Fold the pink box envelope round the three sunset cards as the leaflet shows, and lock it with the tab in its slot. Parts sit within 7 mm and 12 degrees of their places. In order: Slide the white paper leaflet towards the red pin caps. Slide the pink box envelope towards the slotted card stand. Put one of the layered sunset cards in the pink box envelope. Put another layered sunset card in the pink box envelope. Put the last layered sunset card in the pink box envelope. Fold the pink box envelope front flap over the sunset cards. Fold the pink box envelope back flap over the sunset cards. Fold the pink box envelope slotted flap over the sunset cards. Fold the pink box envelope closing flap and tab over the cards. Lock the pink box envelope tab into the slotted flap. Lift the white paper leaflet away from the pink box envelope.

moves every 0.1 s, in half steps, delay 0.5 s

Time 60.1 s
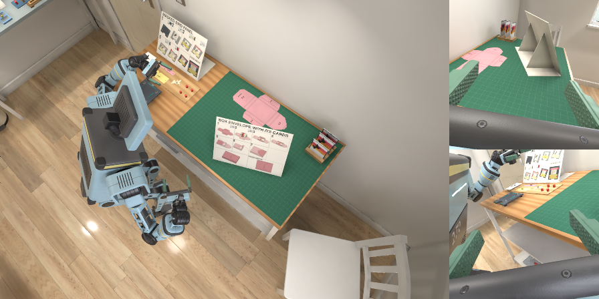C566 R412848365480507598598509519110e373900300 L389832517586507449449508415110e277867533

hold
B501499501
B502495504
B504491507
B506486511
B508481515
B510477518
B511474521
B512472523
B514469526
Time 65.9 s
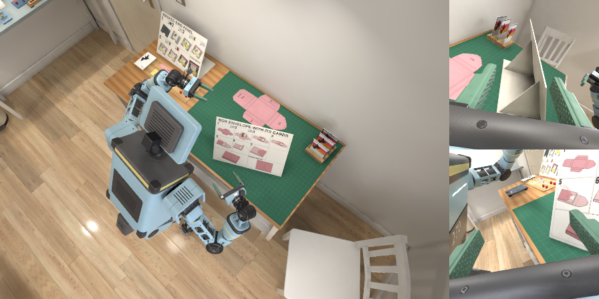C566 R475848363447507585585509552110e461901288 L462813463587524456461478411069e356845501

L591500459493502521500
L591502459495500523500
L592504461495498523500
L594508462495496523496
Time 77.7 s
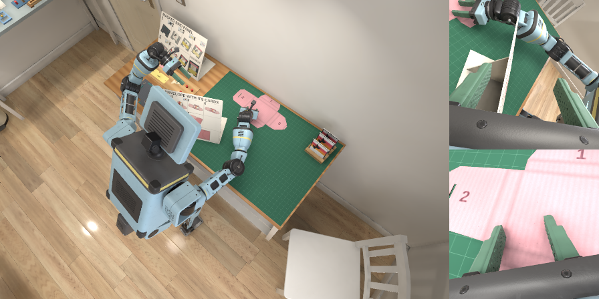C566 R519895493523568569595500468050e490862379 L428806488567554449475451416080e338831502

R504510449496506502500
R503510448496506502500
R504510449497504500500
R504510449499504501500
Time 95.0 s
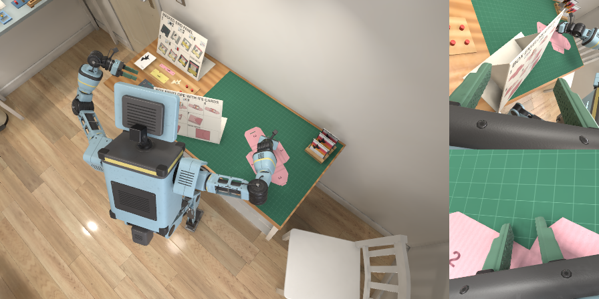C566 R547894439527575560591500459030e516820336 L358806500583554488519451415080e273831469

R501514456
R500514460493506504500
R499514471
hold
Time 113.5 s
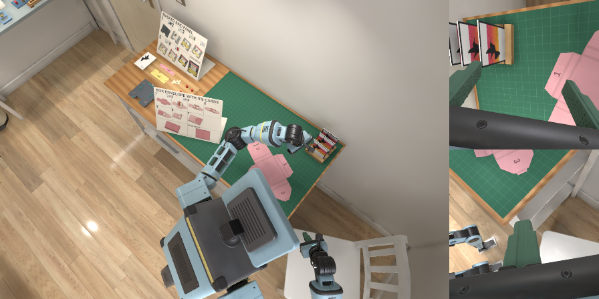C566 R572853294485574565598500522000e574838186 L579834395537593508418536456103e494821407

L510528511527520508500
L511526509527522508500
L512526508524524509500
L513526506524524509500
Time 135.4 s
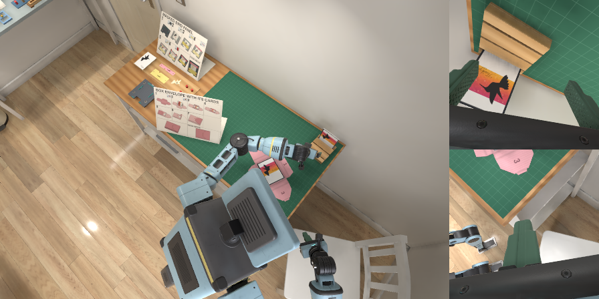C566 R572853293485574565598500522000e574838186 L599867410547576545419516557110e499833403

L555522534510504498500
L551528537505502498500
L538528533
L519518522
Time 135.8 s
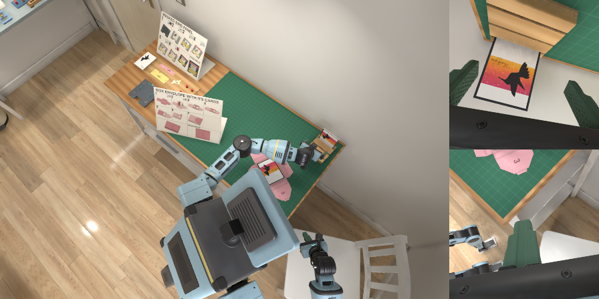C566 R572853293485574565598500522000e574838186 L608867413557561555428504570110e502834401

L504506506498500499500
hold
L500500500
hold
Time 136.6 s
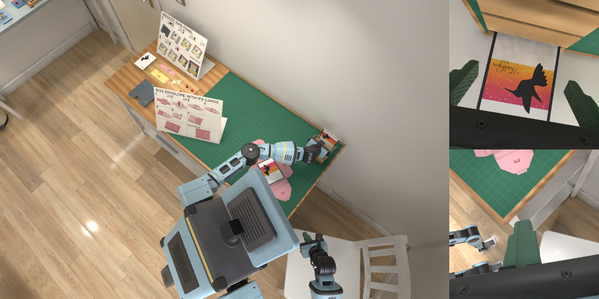C566 R572853294485574565598500522000e574838186 L620874422560556557431500572110e510837392

L514506513
L510502511501500498500
L511500509
hold
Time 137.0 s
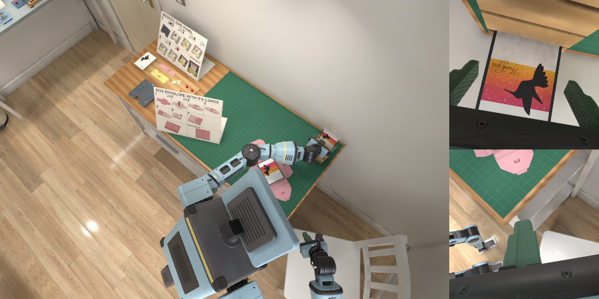C566 R572853294485574565598500522000e574838186 L623875424561555558431500572110e512838389

hold
L499500502
L499500502500500500496
hold
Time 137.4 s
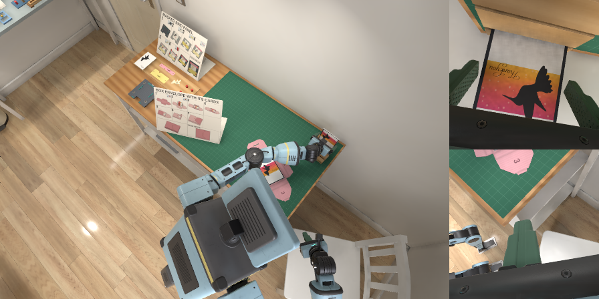C566 R572853294485574565598500522000e574838186 L625876427561554558431500572110e516838384

L500500500500500500496
hold
hold
hold
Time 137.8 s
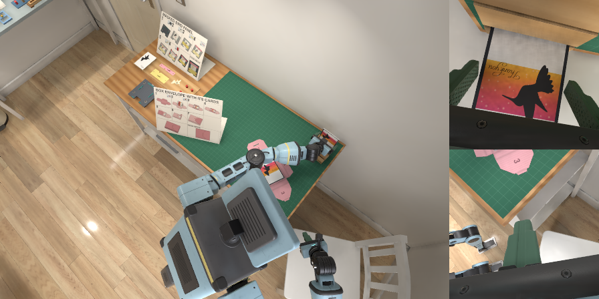C566 R572853294485574565598500522000e574838186 L626876427561554558431500572106e516838384

L500478500500500500496
L498458499
L494454495495496502500
L486466487488492503500
L476480476479488503500
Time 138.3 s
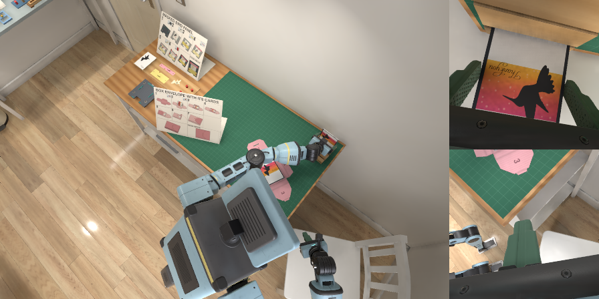C566 R572853293485574565598500522000e574838186 L626876427561554558431500572104e516838384

L466492469472484505500
L461498465469484506500
L457500465468482507500
L453502468468482507500
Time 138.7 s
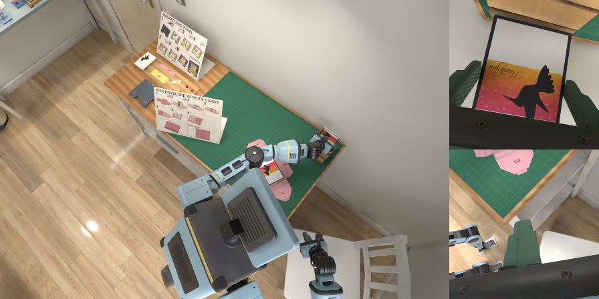C566 R572853293485574565598500522000e574838186 L624867426559557557429502570104e515833386

L451504469468482507500
L446506473466482507500
L445508475466482507500
L443510476468482507500
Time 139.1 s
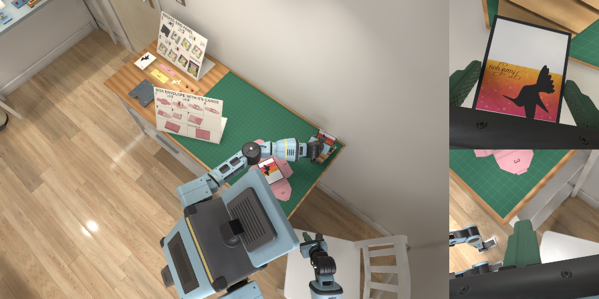C566 R572853294485574565598500522000e574838186 L616866419550571550420514559104e511831392

L441510475468480507500
L442510478466480507500
L442510478466482507500
L441510475468482507500
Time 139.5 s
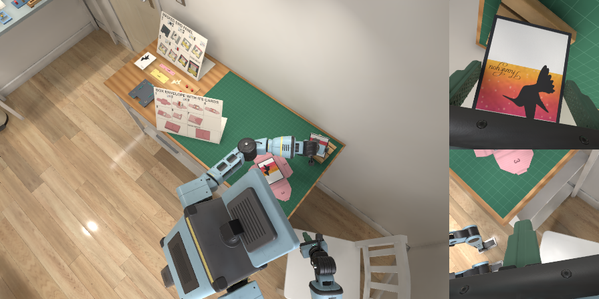C566 R572853293485574565598500522000e574838185 L604867413540584537413523543104e506831397

L441512475468482507500
L443512476466482507500
L443514476466482507500
L439516474466480507500
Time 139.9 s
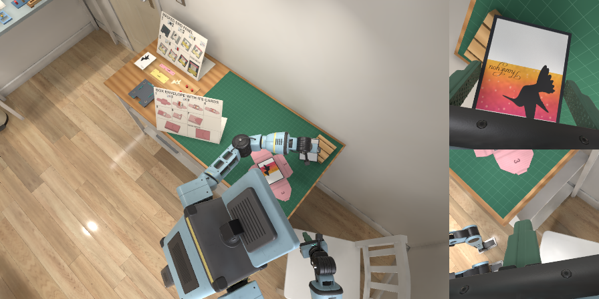C566 R572853293485574565598500522000e574838185 L591868407532593521407527524104e498833404

L434516472467480505500
L432518471466482507500
L432520471468482507500
L432520471468482507500
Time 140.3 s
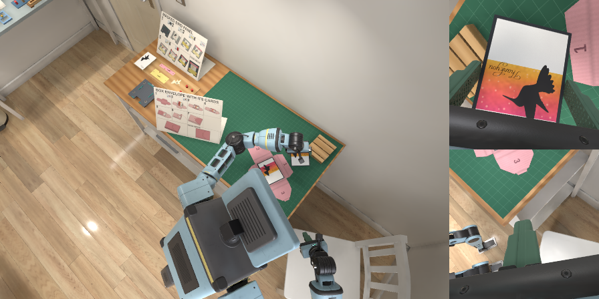C566 R572853293485574565598500522000e574838185 L578871402526597502403525505104e490837409

L433520474466482507500
L433522474466482507500
L436522473466482507500
L445520475469484506500
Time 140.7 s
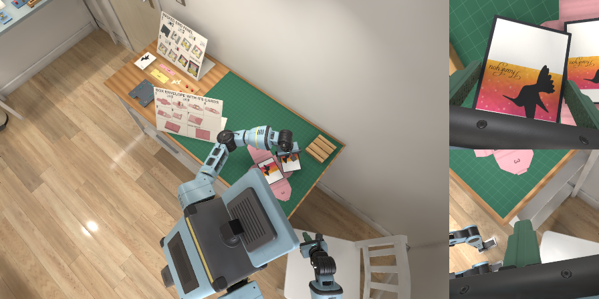C566 R572853293485574565598500522000e574838185 L564874396523596482403520485104e477842414

L456522480473486505500
L468536488479488503500
L484542492486492502500
L495528497493496501500
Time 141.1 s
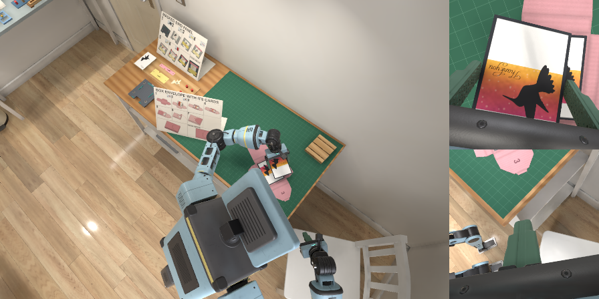C566 R572853294485574565598500522000e574838185 L549879390522590462406510468104e462846418

hold
L500500500
hold
L500502500500500500490
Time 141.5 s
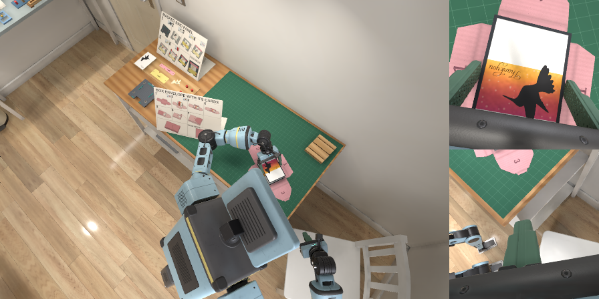C566 R572853294485574565598500522000e574838185 L542886386523583450409501459104e452849418

L500512500498500499500
L500522500497500497500
L500522500
L499514502498500499510
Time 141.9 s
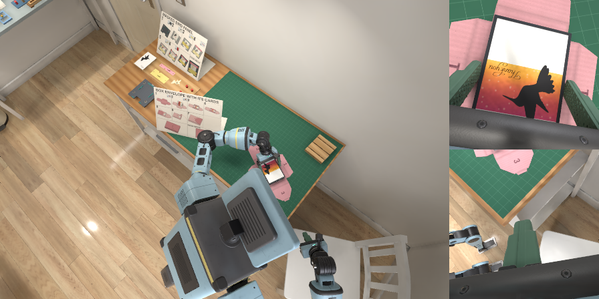C566 R572853293485574565598500522000e574838186 L542887386524583449409501458104e452849418

L502506501
hold
hold
hold
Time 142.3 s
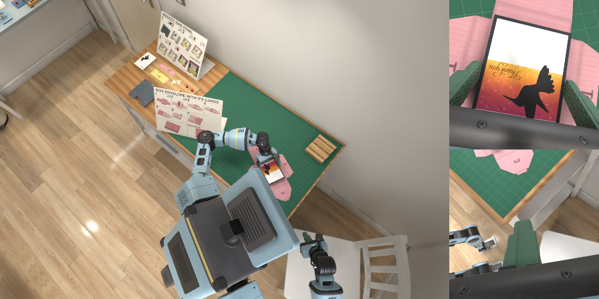C566 R572853294485574565598500522000e574838186 L542891386525582448409501458104e451850418

hold
R496502527500498500500 L498478499
R494504557498496499500 L492458498500500500462
R488508578499494497500 L473458492496500498500
R481510590499494497500 L449466481493500497460
R471516592498494499500e525500595 L428472476489500495460
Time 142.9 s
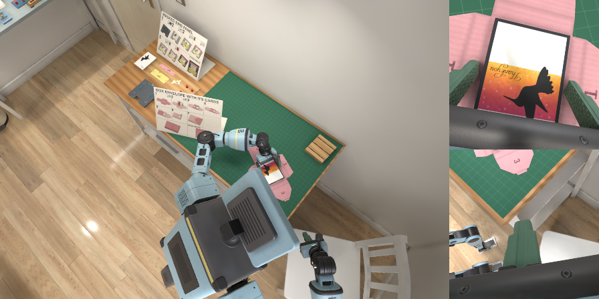C566 R572853293485574565598500522000e574838186 L542891387525581448409501458110e451851418

R465518592498494499500 L416476472486500496460
R462520588498494499500 L414478472486500496460
R463520586498494499500 L418484473487502494460
R464520587498494499500 L431506477489502495465
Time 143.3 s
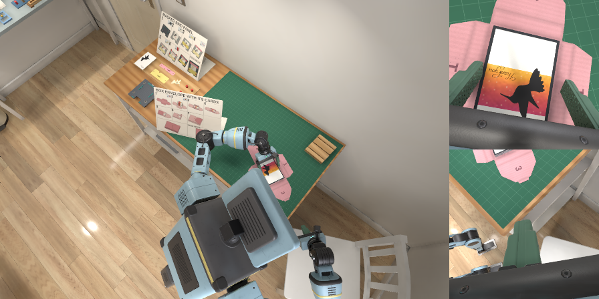C566 R570854307483575564597499526000e580840202 L538884385526580446409501458086e445847419

R467520591498494499500 L447530482492500498500
R471520592498494499500 L470544488496500500500
R473520593498494499500 L487544494
R475520594498494499500 L496528498
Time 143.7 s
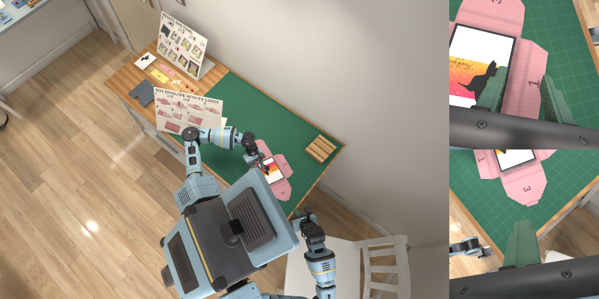C566 R563858327480576562595500531000e583841223 L520879379529574440409501458028e424834418

R475518592499492497500
R474522589499492497500
R476530586498494499500
R477550573 L500500500
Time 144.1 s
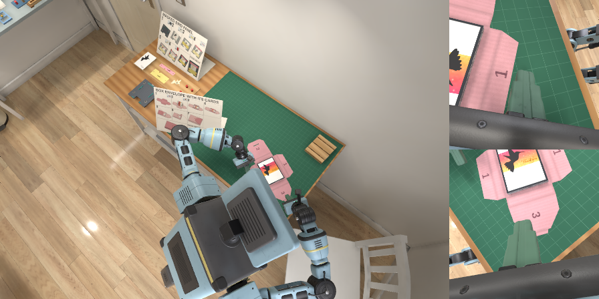C566 R555863347477577559594500535000e580841244 L510885376530571436409500458000e419829416

R480568557
R487564538
R494550523
R497528512
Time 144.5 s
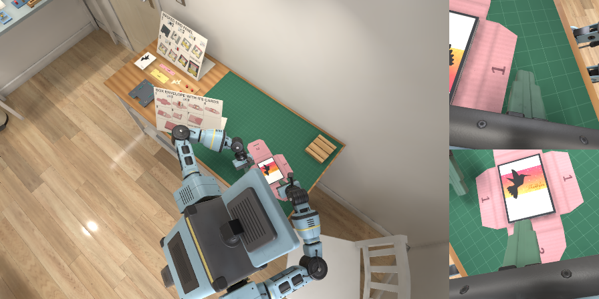C566 R549868367475579556591500541000e572841264 L510887376530571436409500458000e419829416

hold
hold
hold
R500516500 L502516501
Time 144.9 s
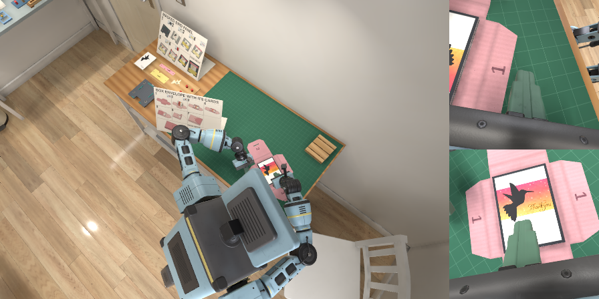C566 R545881379474579556591500542000e565847272 L510887376529571436409500458000e419829416

R498530504 L503530499
R497536505500498500500 L503530499
R497532505 L502522501
R498526504 L502512501
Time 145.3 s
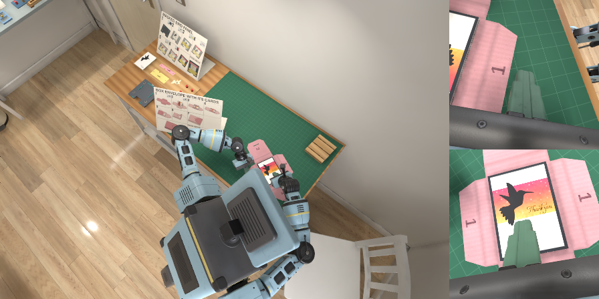C566 R545883380474579556591500541000e565847272 L510887376530571436409500458000e419829416

R499520502
R500520500
R500522500
R502524501
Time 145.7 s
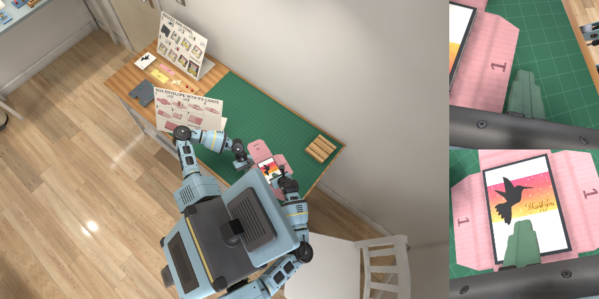C566 R544890380474579556591500542000e563851273 L510893375529571436409500458000e420832417

hold
hold
L505504503
L511502505
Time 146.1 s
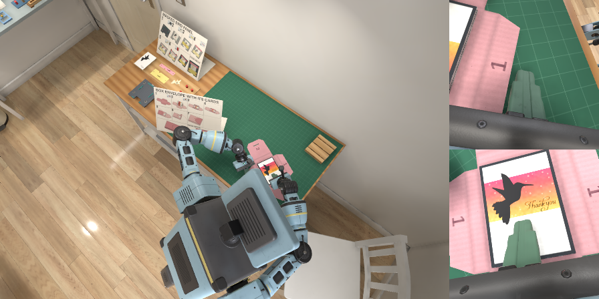C566 R544892381474578557591500542000e563852273 L510893375530571436409500458000e420832417

L516502508
L516502508
L511502505
L507500503
L507496503
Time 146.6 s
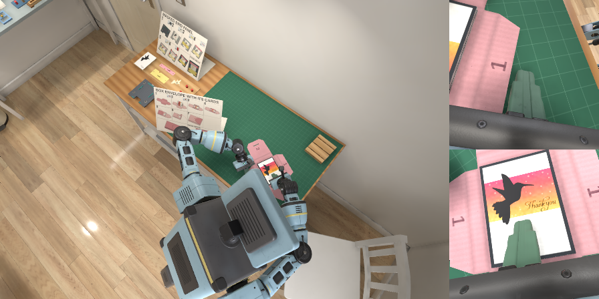C566 R544892380474578557591500542000e563852273 L511893376529571436409500458000e421833417

L505492503
L500494500
L496500498
L496506498
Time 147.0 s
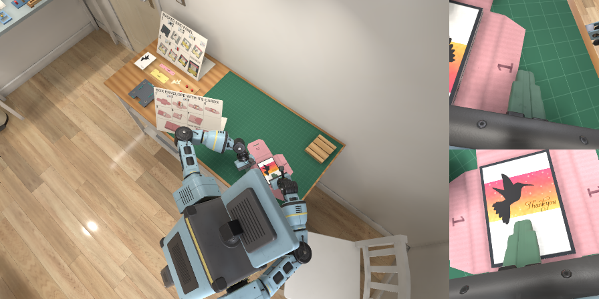C566 R544892381474578557591500542000e563852273 L512893376529571436409500459000e422834417

L499508502
L506506505
L511502505
L509496504
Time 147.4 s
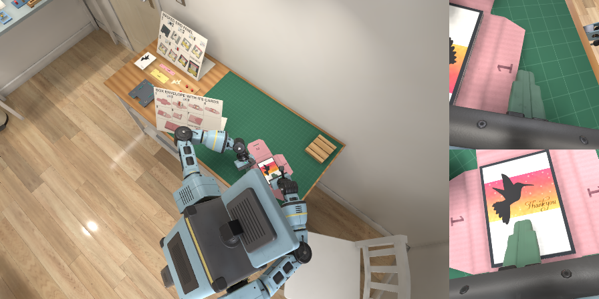C566 R544892381473578557591500542000e563852273 L512892376529571436409500458000e421833417

L506492505
L506492505
R500524500 L506490505
L508480506
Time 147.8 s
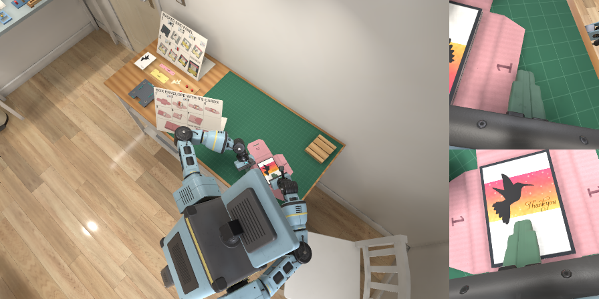C566 R544892381473578557591500542000e563852272 L512893376529571436409500458000e422834417

L512470508
L517468510
L521472512
L525474512
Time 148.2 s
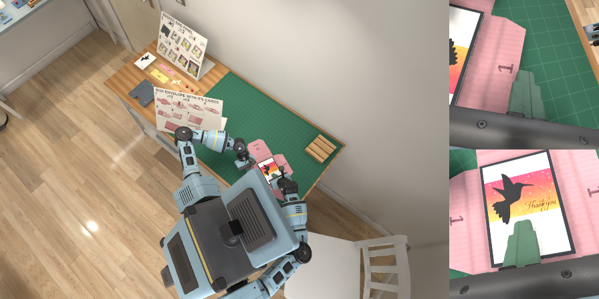C566 R544892381474578557591500542000e563852272 L513891376529571436409500459000e422834417

L529478513
L535488516
L542494519
L545500523e540526505
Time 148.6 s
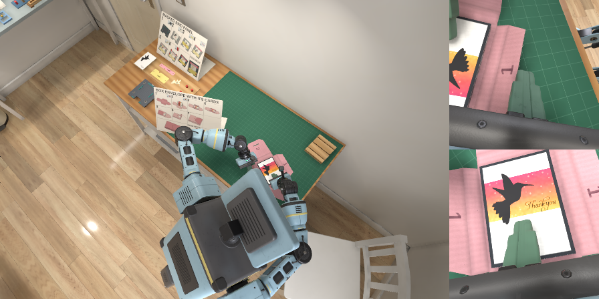C566 R544892381474578557591499542000e563852272 L515885378529571436409500459000e423834417

L545502523
L541510521
L538520518
L533530515
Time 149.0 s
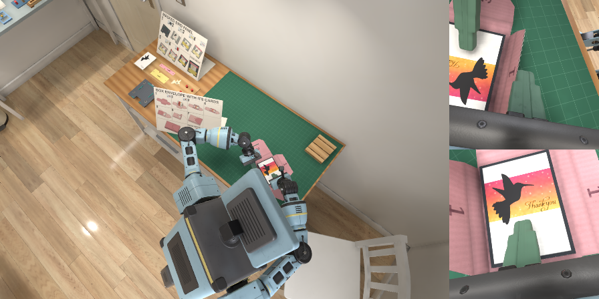C566 R544892381474578557591499542000e563852272 L522881380529571436409500459000e429839418

L523532513
L512522508
L505510504
hold
